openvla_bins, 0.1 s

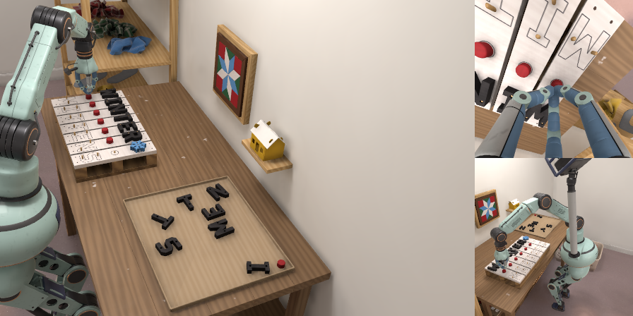R -612 -278 1937, -10 81 58, -44 -56 70, 0, tips 0 -7 147, 6 3 147, -6 3 147. Base. Camera 1077, 9 -81 -58

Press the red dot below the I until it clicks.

134 136 118 128 128 128 4 128 128 128 128 128 128 128 128 128 128 128 128
